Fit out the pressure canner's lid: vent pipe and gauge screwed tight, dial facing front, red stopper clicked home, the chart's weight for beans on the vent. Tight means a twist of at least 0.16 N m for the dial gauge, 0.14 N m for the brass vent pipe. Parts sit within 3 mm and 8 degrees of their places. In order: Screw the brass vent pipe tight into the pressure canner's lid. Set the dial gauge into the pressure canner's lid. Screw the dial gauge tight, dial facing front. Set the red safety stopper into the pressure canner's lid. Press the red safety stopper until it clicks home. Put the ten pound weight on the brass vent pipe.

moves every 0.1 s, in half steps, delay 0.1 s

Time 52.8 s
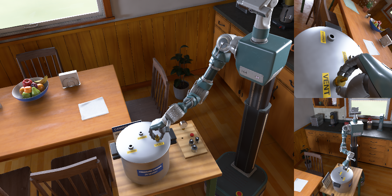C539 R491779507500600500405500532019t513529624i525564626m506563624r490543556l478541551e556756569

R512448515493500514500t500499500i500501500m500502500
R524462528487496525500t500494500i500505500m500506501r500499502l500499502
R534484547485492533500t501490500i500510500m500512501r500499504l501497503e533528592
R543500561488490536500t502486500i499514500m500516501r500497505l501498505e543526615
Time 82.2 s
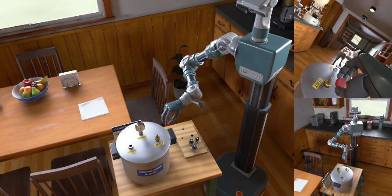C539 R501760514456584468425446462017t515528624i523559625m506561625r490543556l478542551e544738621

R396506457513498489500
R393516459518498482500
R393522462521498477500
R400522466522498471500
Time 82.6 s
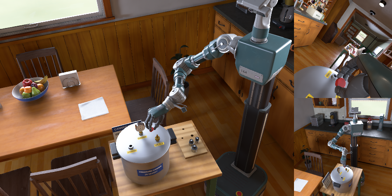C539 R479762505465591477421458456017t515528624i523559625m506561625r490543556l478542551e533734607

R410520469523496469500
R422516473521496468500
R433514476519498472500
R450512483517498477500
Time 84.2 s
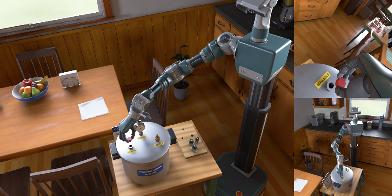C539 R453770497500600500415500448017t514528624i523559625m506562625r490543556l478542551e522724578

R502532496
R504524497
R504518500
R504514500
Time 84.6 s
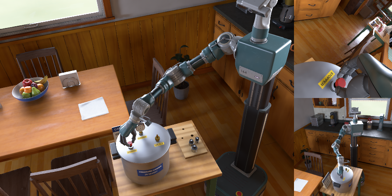C539 R453776496500600500415500448017t514528624i523559625m506562625r490543556l478542551e523725576

R504512500
R503506499
R503502499
hold
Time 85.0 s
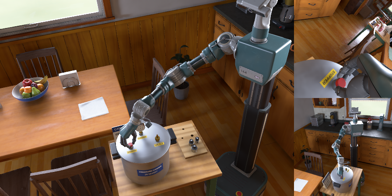C539 R453779496500600500415500448017t514528624i523559625m506561625r490543556l478542551e524726576

R504496500499500502500
hold
R503498499
hold
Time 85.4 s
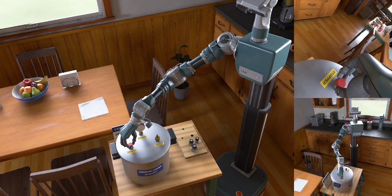C539 R453778496500600499415499448017t514528624i523559625m506562625r490543556l478542551e524726576

Ri498485494
hold
R504500500
Rt502525492i498489496m499488495
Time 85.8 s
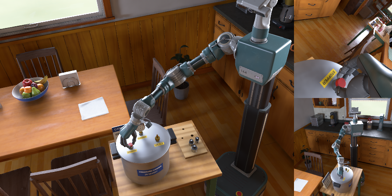C539 R453779496500600499415500448016t514528624i524558625m506561625r490543556l478542551e524726576

Rt500509498i499497499m500496498
R503496499t500499500i499501500m501500500
R504494500t500499500i499502500m501501500
R504492500t500498500i500502500m500501500
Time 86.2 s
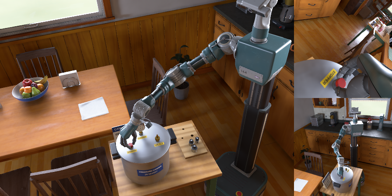C539 R453779496500600499415499448020t514526625i524559625m506563626r490543556l478542551e524726576

R504482502499500502500t500499500i500503500m500502500
R503474504495500504500t501496500i500508500m500505500r500499501l500499501
R503476506490500511500i500509500m500507499r500499502
R504488509484500517500t501498499m500505499r500498506l501498505e503510542
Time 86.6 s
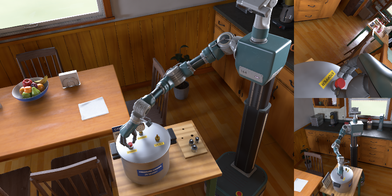C539 R453775496497600497415496448027t514523625i524565625m506567626r490542556l478541551e524727580

R506494510481500519500t501501500m500502500r500499504l501499504
R506494510479500518500i499501500r500497504l501499506
R507494508480500517500t500501500r500498503
R506494505483500516500r500499503l501499503
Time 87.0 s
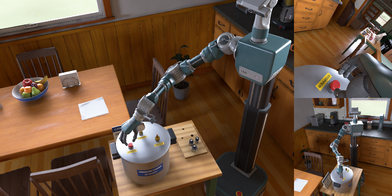C539 R453773498485597484417478449032t515523625i524570625m506570625r490539562l479540557e526730590

R504494505486500513500l500500502
R505496503491500509500r500501501l500500501
R504498502495500504500r500501501
Rr500501501
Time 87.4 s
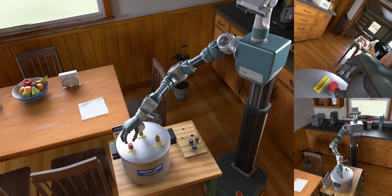C539 R453773498477594475419467452031t515523624i523570625m506570625r490540565l479539559e528733593

Rr500501501
Rr500500501
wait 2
R504498502
R505496503
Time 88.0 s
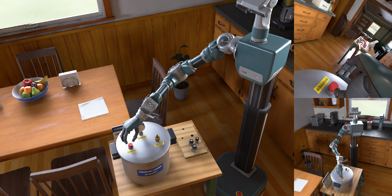C539 R453773498477594475419467452031t515523624i523570625m506570625r490540566l479539559e528733593

hold
R504498500
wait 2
Rt504502500i501504501m500501500
Rt529516497i502523500m500512503r500500505l500500501
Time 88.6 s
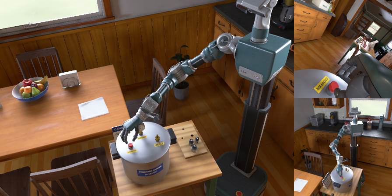C539 R454773498477594475419467452032t516524624i524571626m506570625r490540566l479539559e528733593

Rt548536485i503549491m500543501r498509535l499500516
Rt546553469i502557479m499560492r493551554l492521540
Rt519559457i501547473m498561478r492596530l483565536
Rt493549462i500526480m498541476r495588500l481579509
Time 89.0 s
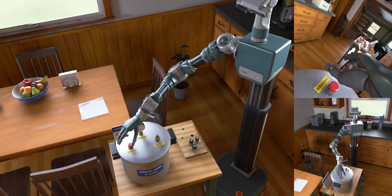C539 R454773498477594475419467452041t571576596i527631608m505632619r484590622l472562601e528733593

Rt487527478m499520484l487559485
Rt492508495i499499501m500505495l497523485
Rt498493507i493477519m499478515r500495503
Rt494478513i490445529m499431519r502456516l502484511
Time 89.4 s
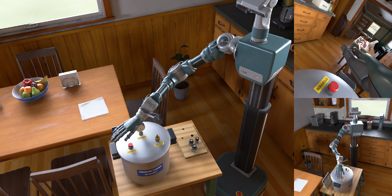C539 R454773498477594475419467452025t559600577i524636605m504646609r483636606l459620588e528733593

Rt483465512i493419521m501402486r505414496l510441512
Rt471457501i498430506m502422457r507416459l517423483
Rt472464494i501460497m503464457r505452447l515442463
Rt481476494l510479463
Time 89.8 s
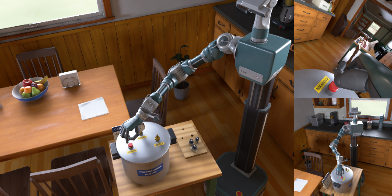C539 R454773498477594475419467452000t531556585i517552625m506545583r490541578l475541578e528733593

Rt490489497m500498493l503497485
Rt496497497i500498499m500500495r500500497l501499494
R503506499t498498498i500498500l500500497
R503522499i500498500
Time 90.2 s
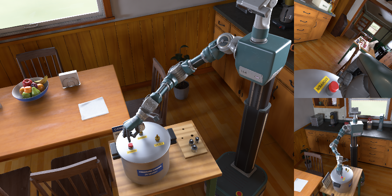C539 R454773498477594475419467452000t522545581i517548624m506544575r490540566l478538561e528733593

R504534500i500498499
R504536500499500502500i500499500
R504536500i500502501
R506546501i500502501
